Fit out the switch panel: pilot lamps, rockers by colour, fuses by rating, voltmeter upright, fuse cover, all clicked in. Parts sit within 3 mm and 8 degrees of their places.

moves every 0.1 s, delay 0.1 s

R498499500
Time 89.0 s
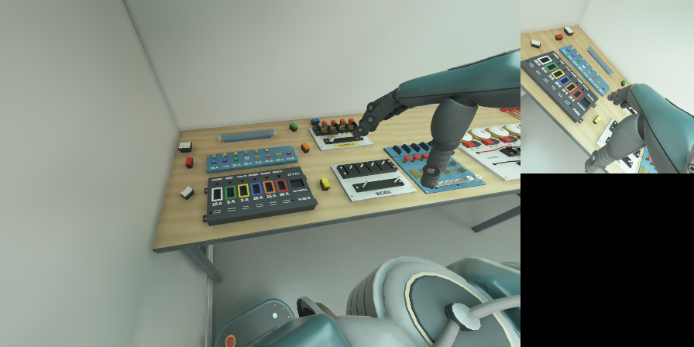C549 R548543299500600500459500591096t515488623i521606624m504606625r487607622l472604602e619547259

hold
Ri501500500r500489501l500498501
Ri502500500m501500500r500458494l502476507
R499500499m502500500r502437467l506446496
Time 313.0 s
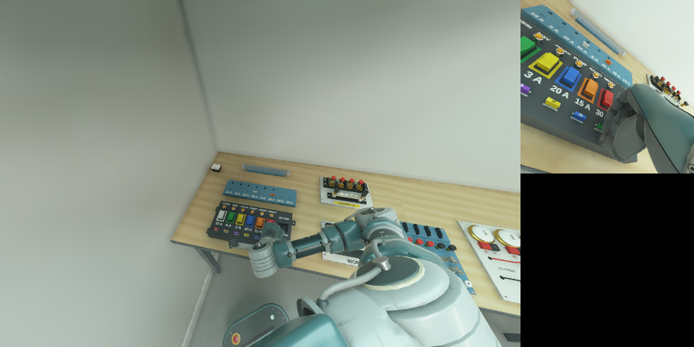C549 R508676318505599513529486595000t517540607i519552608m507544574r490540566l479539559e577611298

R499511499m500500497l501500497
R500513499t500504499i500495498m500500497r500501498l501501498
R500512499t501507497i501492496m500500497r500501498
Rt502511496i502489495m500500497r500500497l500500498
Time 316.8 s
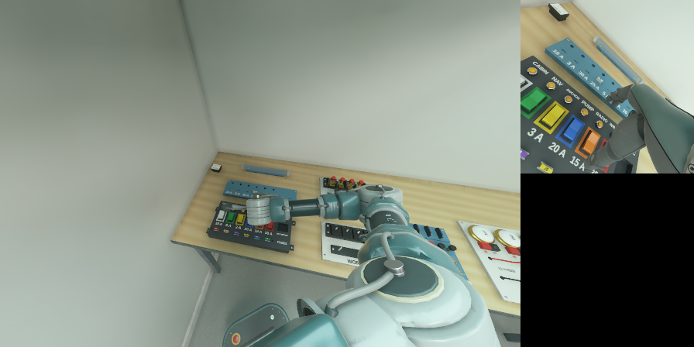C549 R498662341501600500510500600096t516489623i523604625m506604626r490540566l478539559e576600309

B501501499
B506508493
B514520481
B524533469
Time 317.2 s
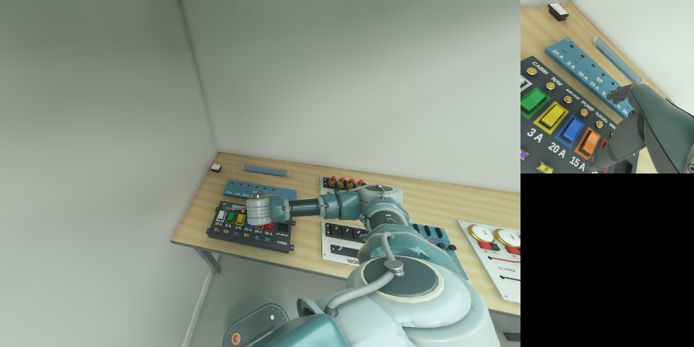C549 R497662341501600500510500600096t515488623i524605624m507606625r490540566l478539559e573600309

B531541461
R497500499 B533544459
B531540462
B524531470
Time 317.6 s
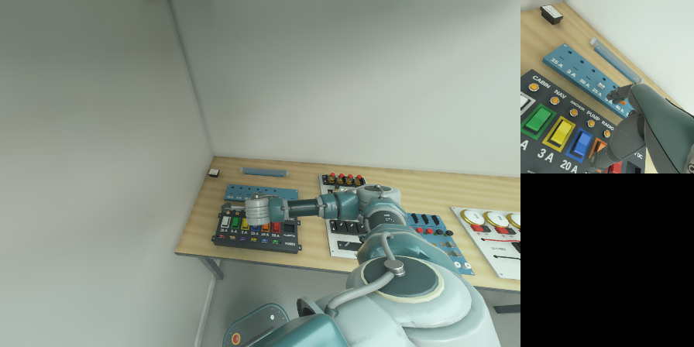C549 R497662341502600500510500600096t515488623i524605624m507606625r490540566l478539559e575600310

B514517482
hold
hold
hold
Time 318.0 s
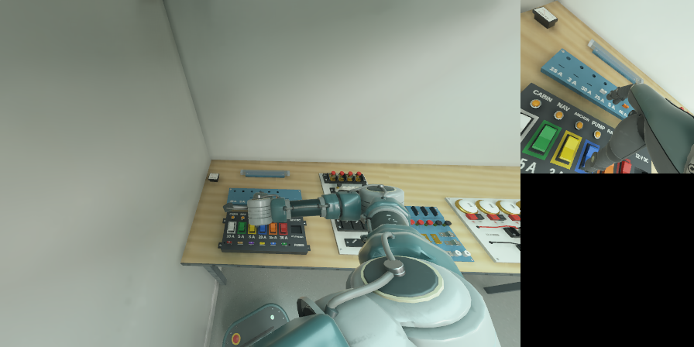C549 R499662340502600500510500600096t515488623i524605624m507606625r490540566l478539559e578600309

hold
hold
hold
hold
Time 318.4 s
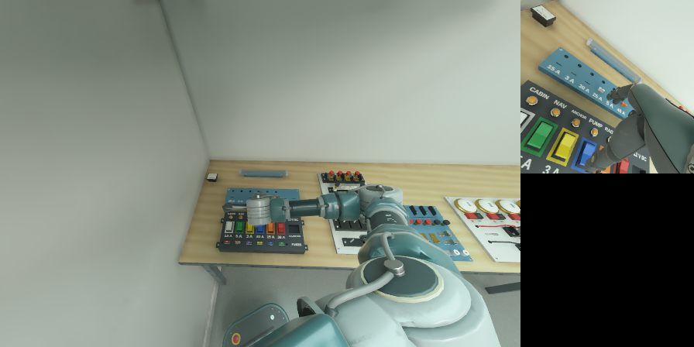C549 R497662341501600500510500600096t515488623i524605624m507606625r490540566l478539559e576600309

hold
hold
hold
hold
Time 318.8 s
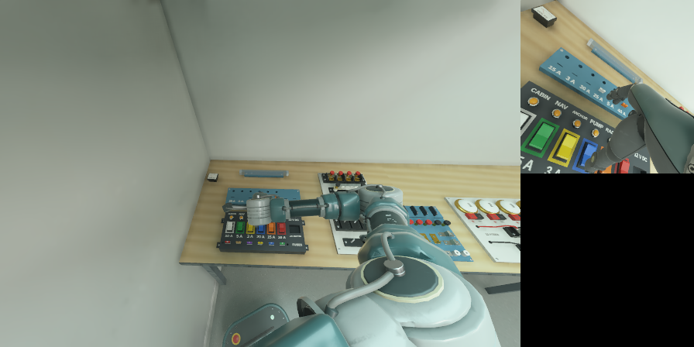C549 R498662341501600500510500600096t515488623i524605624m507606625r490540566l478539559e576600309

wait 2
R500499499e502503501
Re502506502
Re502507502
R499498499e502507502
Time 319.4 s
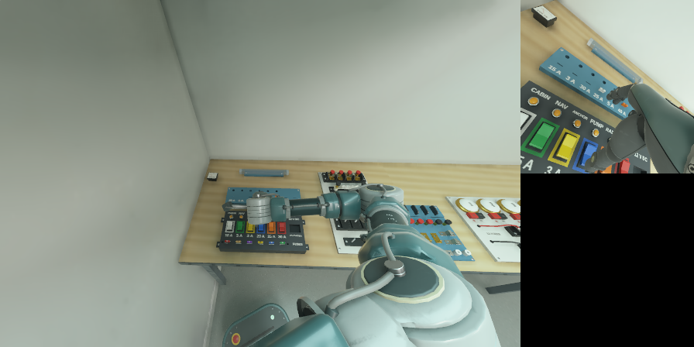C549 R498660341501600500510500600096t515488623i524605624m507606625r490540566l478539559e576599310

R499498499e502509503
Re503511503
Re503512503
R500499499e502513503
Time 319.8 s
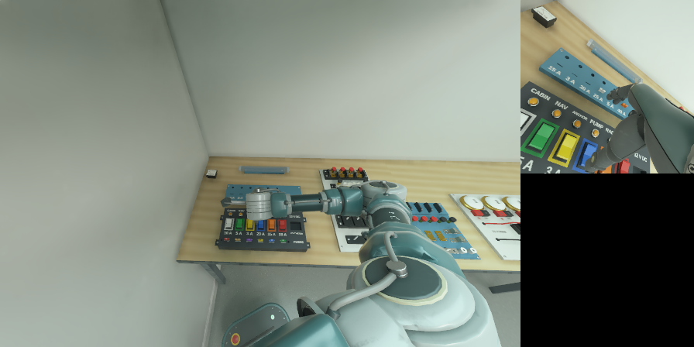C549 R498653341501600500510500600096t515488623i524605624m507606625r490540566l478539559e577597311

Re502513504
Re502514504
Re501514504
Re501514504
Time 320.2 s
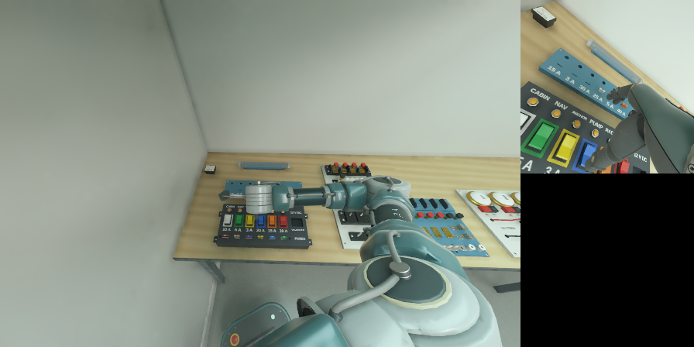C549 R498645341501600500510500600096t515488623i524605624m507606625r490540566l478539559e577594312

R500499499e501514504
Re501515504
R500500499e500514504
Re500512503
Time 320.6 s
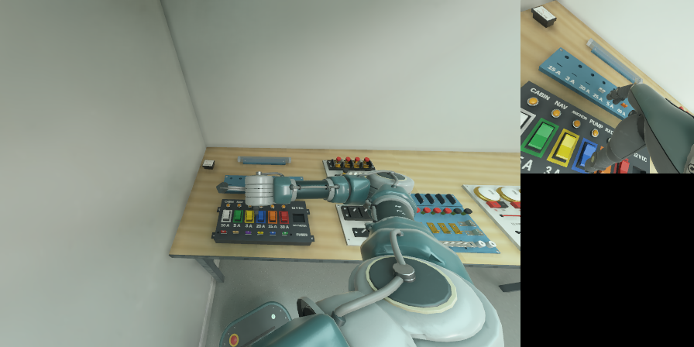C549 R498635341501600500510500600096t515488623i524605624m507606625r490540566l478539559e577591314

Re500510503
Re500508502
Re500507502
R499501499
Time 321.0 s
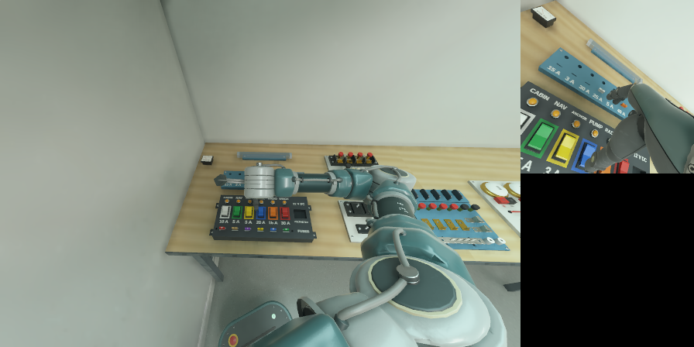C549 R498628341501600500510500600096t515488623i524605624m507606625r490540566l478539559e577589316

hold
hold
hold
hold
hold
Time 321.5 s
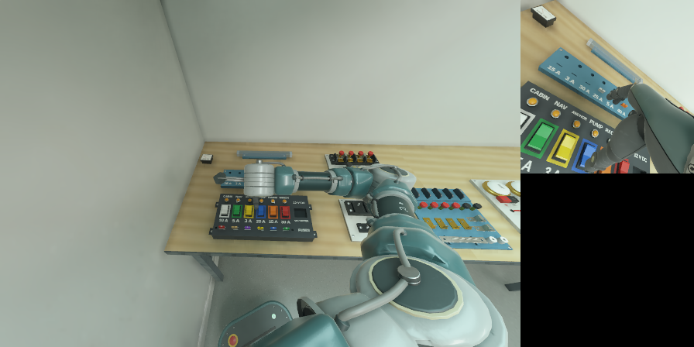C549 R498627341501600500510500600096t515488623i524605624m507606625r490540566l478539559e577588316

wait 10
R493500505501500501500t500510501i500490501m500494500
R485500513501500502500t500516501i500485501m500488500
R475501524500500504500t500515501i500486501m500487500
R468502532500500506500t500513500i500488500m500487500
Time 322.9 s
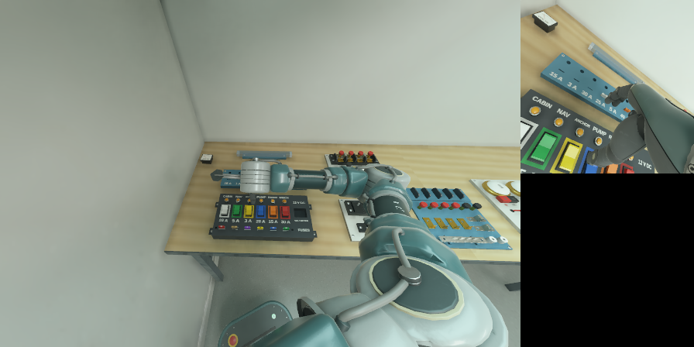C549 R493627345499600500510500600081t515500624i524593625m506598625r490540566l478539559e574589317

R463502538501500507500t500507500i500495500m500487500
R461502540502500507500t500507500i500495500m500490500
R460502540502500507500i500496500m500495500e469503512
R460502540501500507500t500503500i500498500m499500500
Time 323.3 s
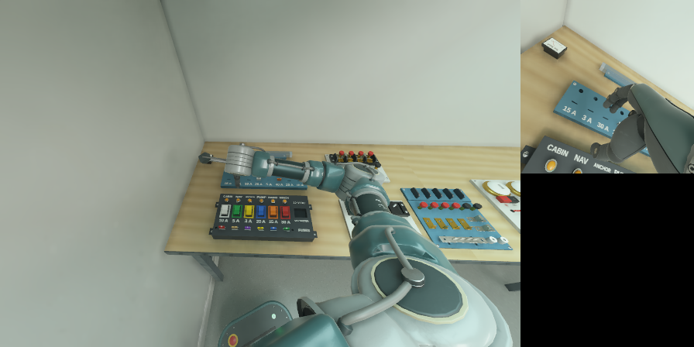C549 R478629361490599500510501600059t515510624i524585625m506584625r490540566l478539559e563592321

R460502541501500508500t500510500i500495500m500497500r500500498l501500499
R459502541502500508500t500502500i500498500m500498500r500500499l501500500
R459502540502500508500t500498500i500499500m500499500r499500500
R459501540502500508500r500500501l500500501e460497506
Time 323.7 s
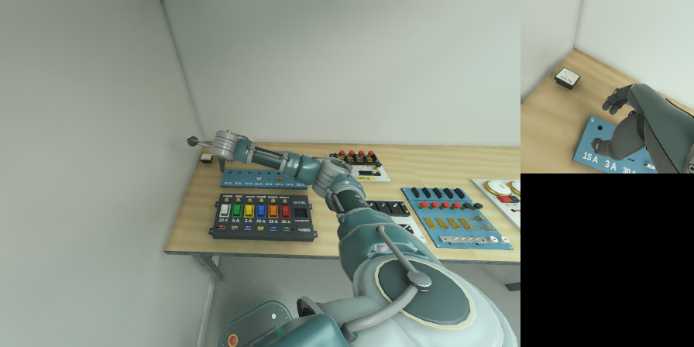C549 R459630380478597501510501600052t515515624i524581625m506582625r490540565l479539559e544593325

R460502541502501508500e458494505
R461502541502501508500e455493503
R464507537501500507500e455494500
R469512530501500506500e457494498
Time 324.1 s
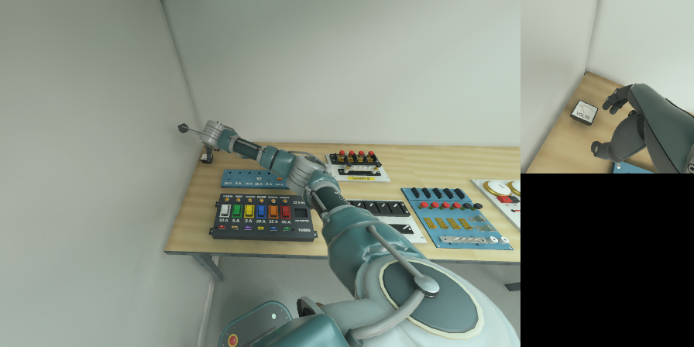C549 R444631396468595502510501599055t515512624i524581625m506582625r490540566l479539560e531591326

R480517520
R490518510502500502500
R497512503
R500504499
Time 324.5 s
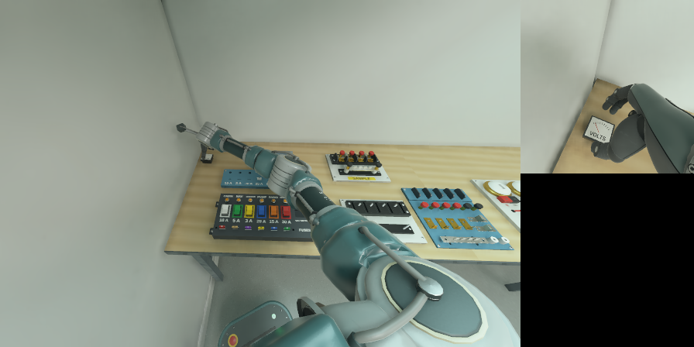C549 R437639403464593503510501600055t515512624i524581625m506582625r490540566l479539560e518590325

hold
hold
R499507499499501498500
R499514499499501496500
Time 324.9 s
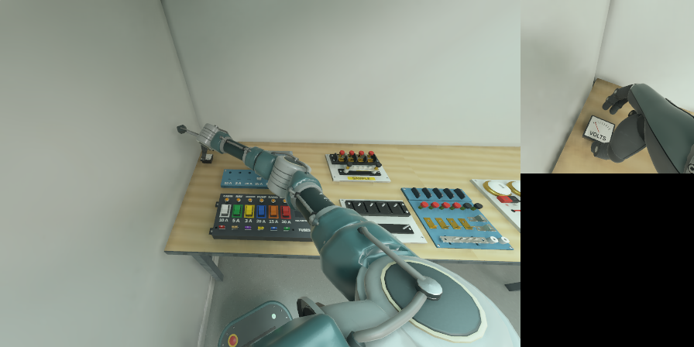C549 R437639403464593503510501600055t515512624i524581625m506582625r490540566l479539560e518590325

R499516498499500496500
R500512498
R500507498
hold
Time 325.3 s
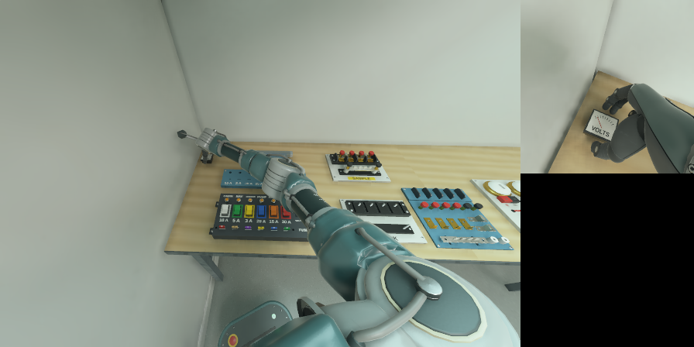C549 R437645403468595502510502599055t515512624i524581625m506582625r490540566l479539560e514590324

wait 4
R501498499
hold
hold
hold
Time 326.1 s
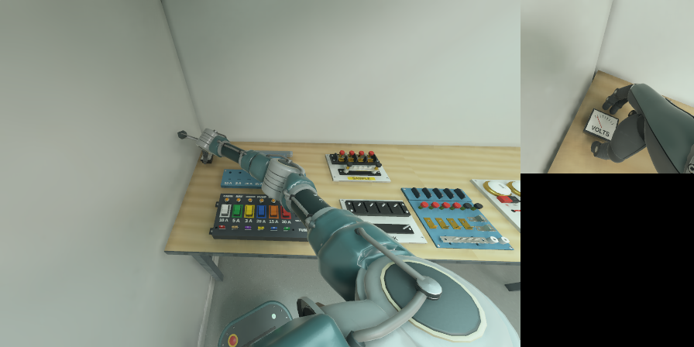C549 R437645403468595502510502599055t515512624i524581625m506582625r490540566l479539560e514591323

Rt500503500i500497500m500497500
R500500498t500506500i500495500m500495500
Ri500495500
R500500498t500505500i500495500m500495500
Rt500504500i500495500m500495500
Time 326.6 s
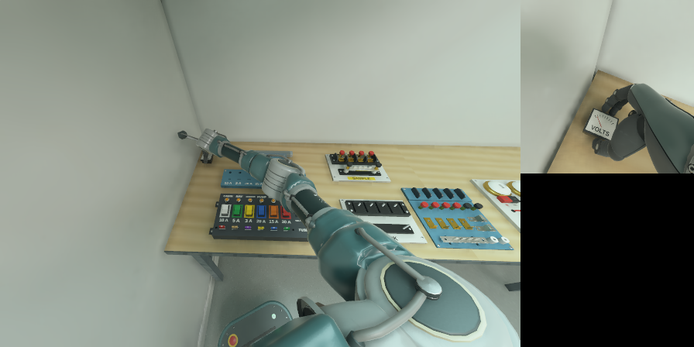C549 R437645403468595502510502599046t515517624i524577625m506578625r490540566l479539560e514591323

Rt500504500i500495500
Rt500499500i500500499m500495500
Rt500508499i500497499m500497499r500500499l500500499
Rt501517497i499493499m500494498r500500497l500500497
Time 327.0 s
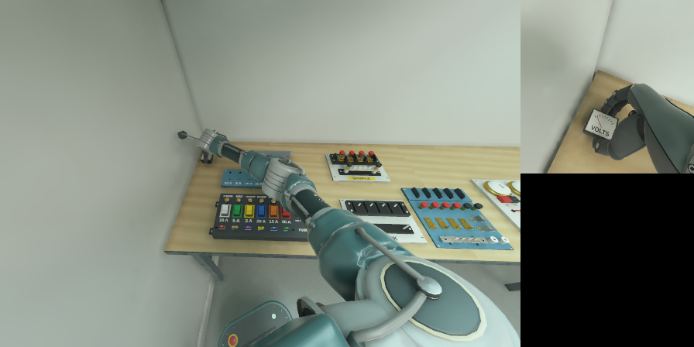C549 R437645403468595502510502599042t515517625i524574625m506573625r490540566l479539560e514591323

Rt502525494i499489498m500492497l501500497
Rt501523495m500491497r500500497
Rt501523495i499487498m500489497r500500497l501501497
Rr500500497
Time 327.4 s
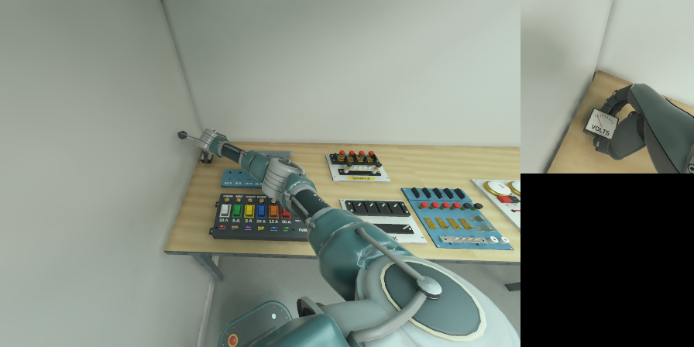C549 R437645403468595502510502599039t515520624i524573625m506574625r490540563l479539557e514591323

R500495498r500500497e498495500
R500489498t502523494r500500497l500500498e498488500
R499481499e497481500
R499475498t503523494r500501497l500500498e498478500
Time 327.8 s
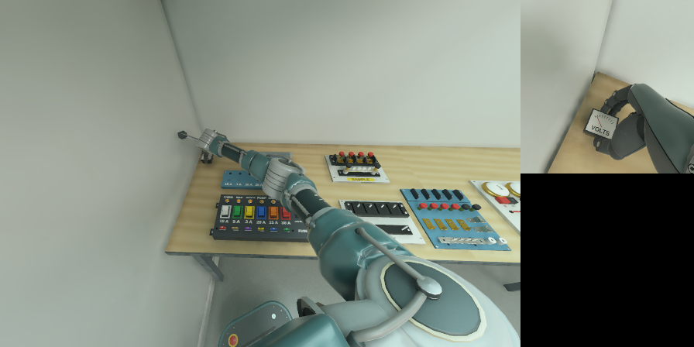C549 R437645403468595502510502599039t515520624i524573626m506574625r491540559l479540554e514592323

R500473498e499477500
R500474498e499477500
R500477499i498487497r499501499l500501499e498478500
R500480499e497480499
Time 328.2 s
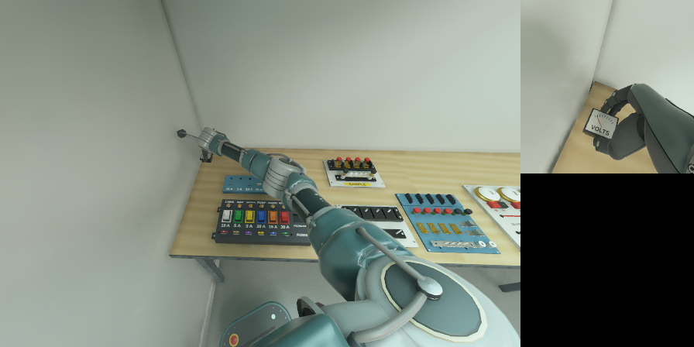C549 R437643403468595502510502599039t515520624i524573626m506574625r491541557l479540552e514591324

R500480499e497480499
R500480498r500502499l500501499e498480499
R500480498e498480499
R500480498e497480499
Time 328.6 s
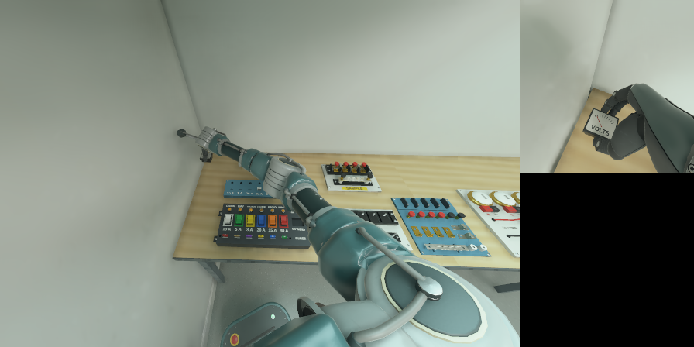C549 R437643403468595502510502599039t515520624i524573626m506573625r490543556l478542551e515590324

R500480498e497479499
R500480498e497478499
R500484498e496479498
R499491498e495486498
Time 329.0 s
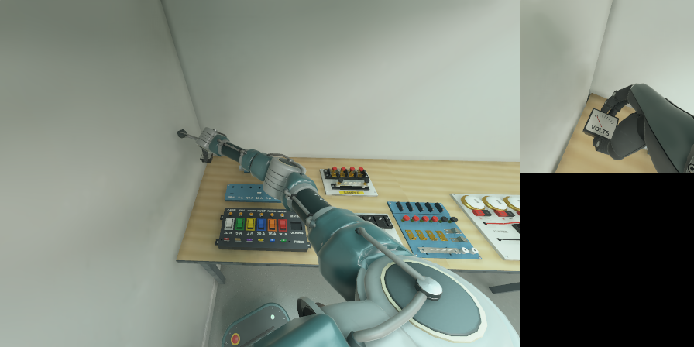C549 R437644403468595502510502599039t515520624i524573626m506573625r490543556l478542551e514591324

R499497498
hold
hold
hold
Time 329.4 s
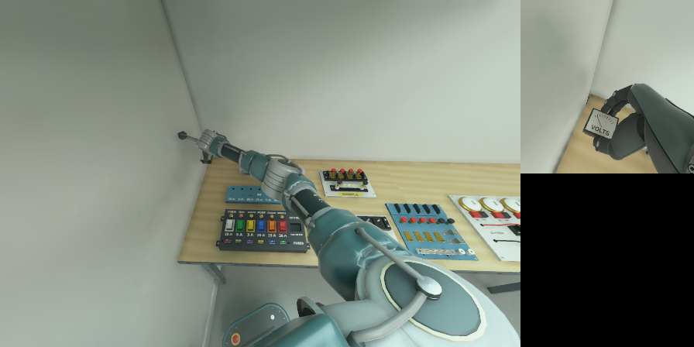C549 R437646403468595502510502599039t515520624i524573626m506573625r490543556l478542551e514591323

R501498497
R507499493
R514501487
R525503480
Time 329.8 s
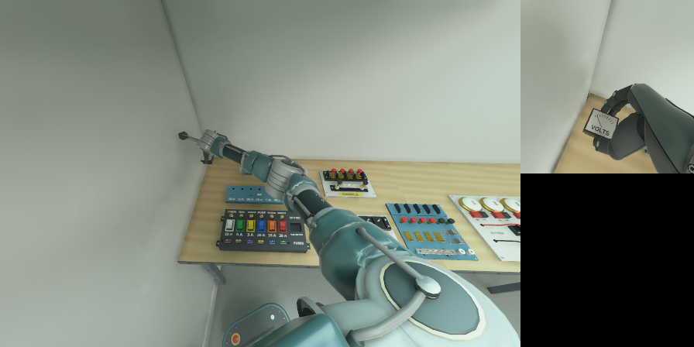C549 R439646402468595502510502599039t515520624i524573626m506573625r490543556l478542551e516591323

R533504474500499501500
R540506469
R542506467e555511493
R542506466e554507490
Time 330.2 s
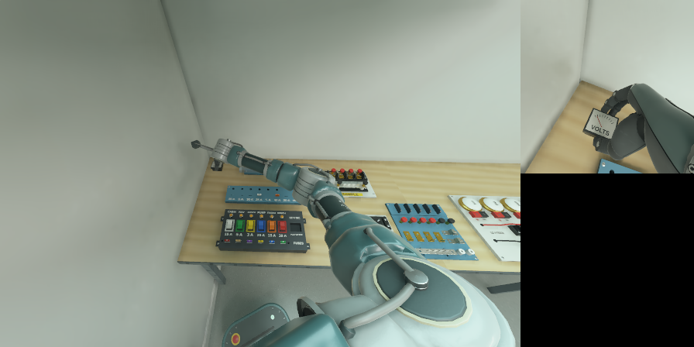C549 R453648391467595502510501600039t516520624i524573626m506573625r490543556l478542551e535598322

R542506466e552504488
R543506466500499501500
R543507467
R543507467499499500500
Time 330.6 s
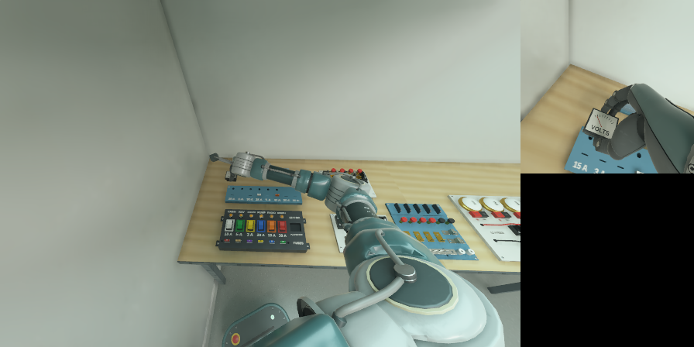C549 R471650378467594503509500600039t516520624i524573626m506573625r490543556l478542551e558601317

R542506467499499500500
R542506467e546486480
R543506466
R543506466
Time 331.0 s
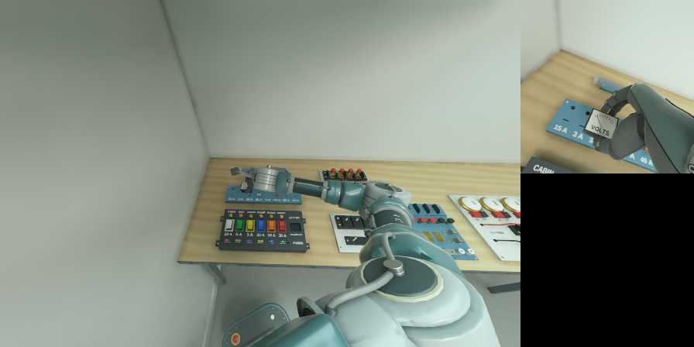C549 R492653363467594503508500600039t516520624i524573626m506573625r490543556l478542551e582596307

R543506467499499501500
R542506467
R543506467
R542506467
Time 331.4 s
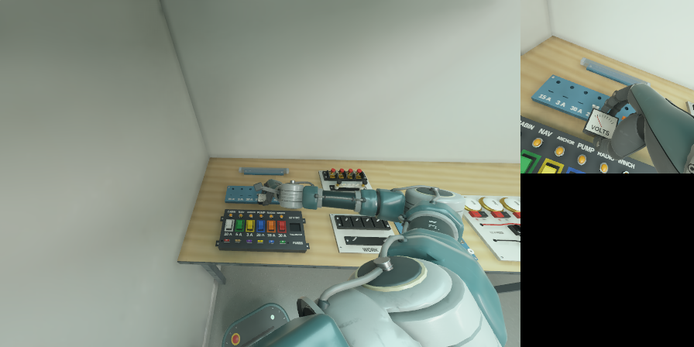C549 R510656350466594502507500600039t516520624i524573626m506573625r490543556l478542551e598586297

R542506467
R543506467500499500500
R543506467
R539509469
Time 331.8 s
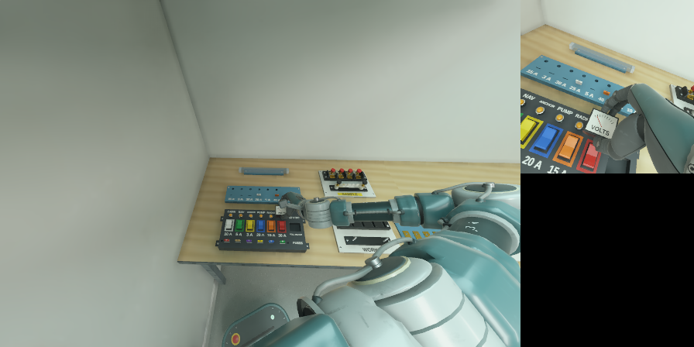C549 R528658337466594503506499600039t516520624i523573626m506573625r490543556l478542551e608569289

R533512473
R522515482
R512516490499500500500
R504511496
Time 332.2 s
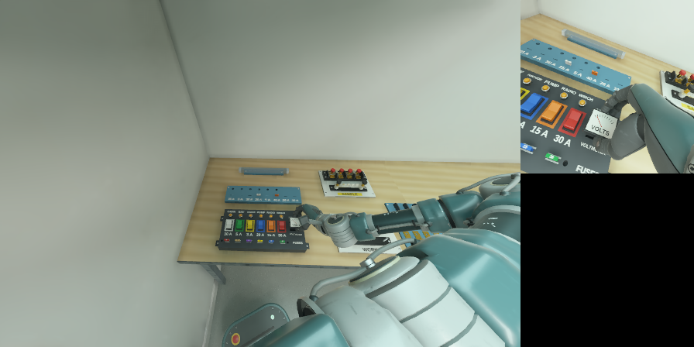C549 R537663329466594503506499600039t516520624i523573626m506573625r490543556l478542551e610563288

hold
hold
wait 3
R499499500
hold
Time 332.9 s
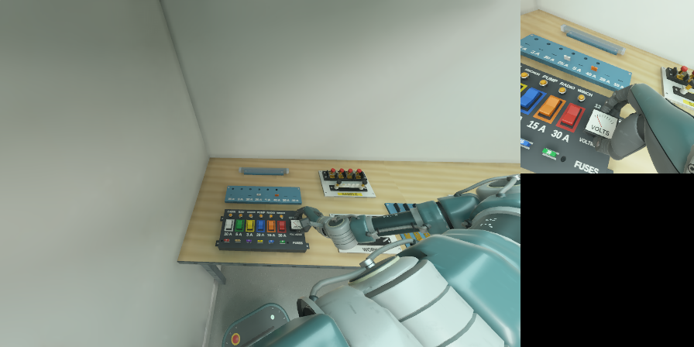C549 R538665329466594502506500600039t516520624i523573626m506573625r490543556l478542551e610564287

hold
hold
R497499501501499500500
R496499503502499499500
hold
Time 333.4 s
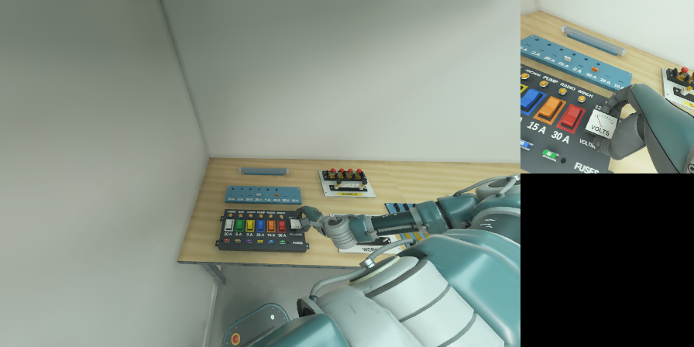C549 R537665330466594503505499600039t516520624i523573626m506573625r490543556l478542551e610565288

hold
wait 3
R499502499
R500505499500500499500
R500507499
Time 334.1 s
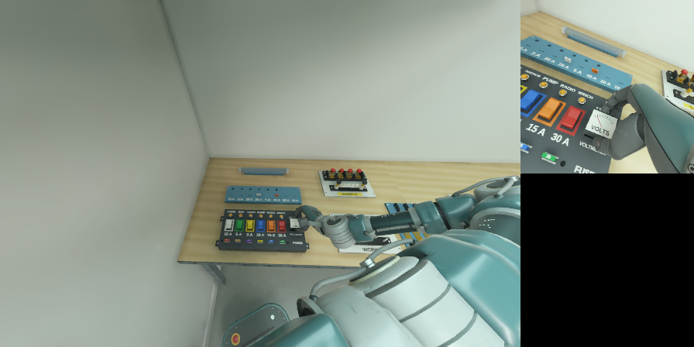C549 R537666330467594503505498600039t516520624i523573626m506573625r490543556l478542551e610566288

R500506499
hold
hold
hold
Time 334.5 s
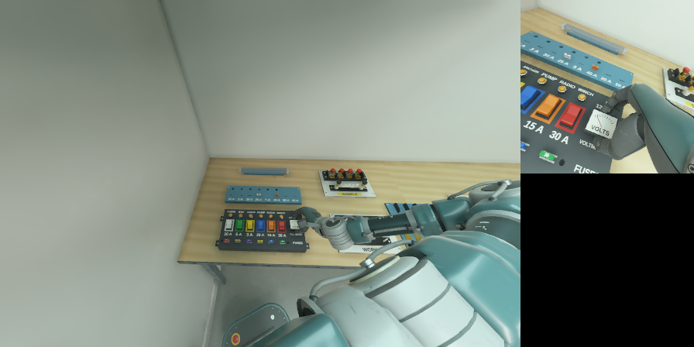C549 R538668330468595503505499600039t516520624i524573626m506573625r490543556l478542551e610567287

R499502499
R499504499
R499504499
R500503499
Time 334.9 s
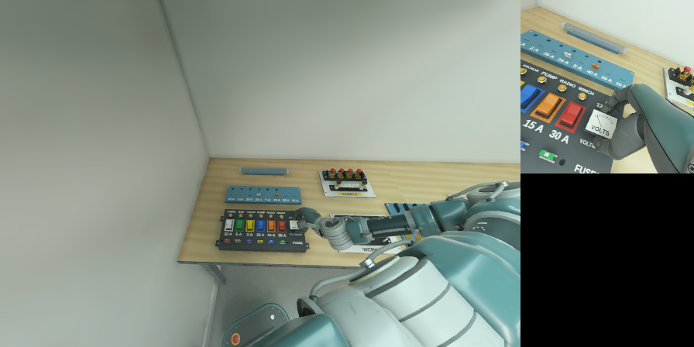C549 R537669330467595503505498600039t516520624i523573626m506573625r490543556l478542551e610569287

hold
hold
Rt502517497i500490498m499492499
Rt500506499i500497499m500497499
Rt500499500i500501500m500501500
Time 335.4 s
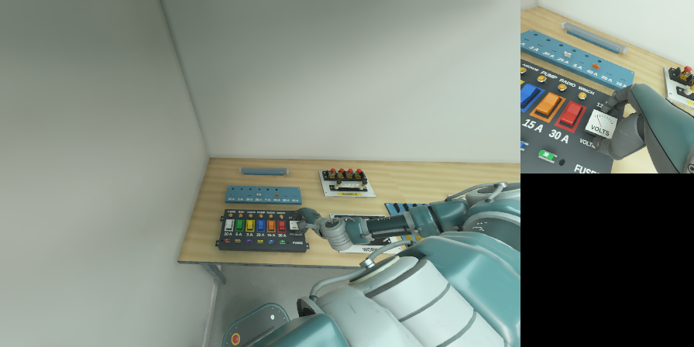C549 R538670330467595503505498600039t516519624i524573626m506573625r490543556l478542551e610569287

Rt500499500i499502500
R499501499t500499500i499502500m500502500
Rt500499500i500502500m500503500
Rt500495500i500506500m500507501r500499501l500499501
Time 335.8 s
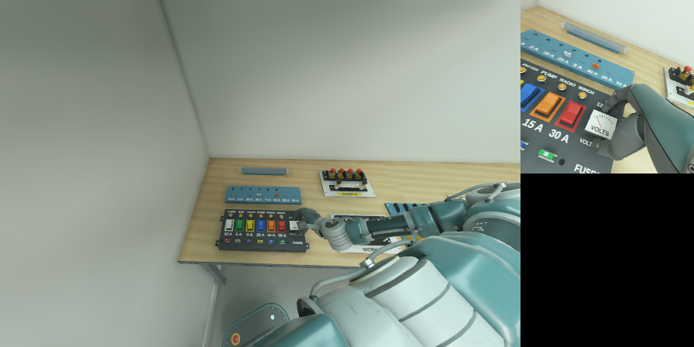C549 R538670330468595503505498600043t516517625i523575625m507574624r490543556l478542551e610569287

Rt500494500i500507500m500510501r500499502l501497503
Rt500496500i500505500m499511501r500498506l500499504
Rm499510501r500499504l500499503
R499499500500500499500m499508501r500497504l500500506
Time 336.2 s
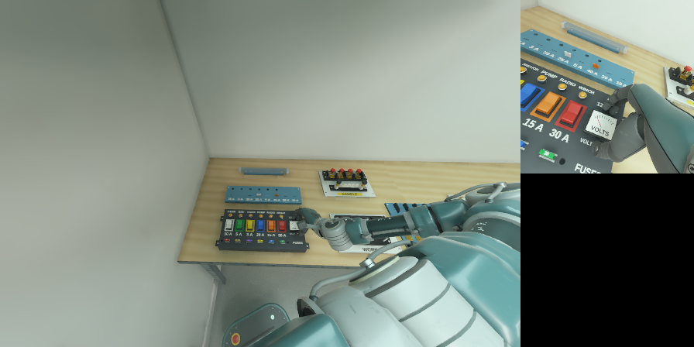C549 R538670330468595503505498600055t515512625i523582626m507582624r490541560l478540554e610569288

R499492500500500494500r500498503l501499504
R497485500500500489500m500504501r500499503l501500504
R494486493499499485500m500497501r500500502
R494492485499499483500m500494500r500500502
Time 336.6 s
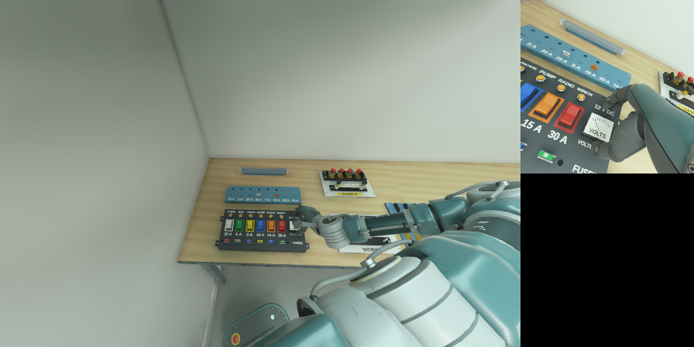C549 R537666330478597503505498600058t515512624i523582626m506588625r490539564l479539559e609568288

R494497480499499483500r500500502e494517505
R494501479500499485500r500501501
R495506486500499490500r500501501
R498510494
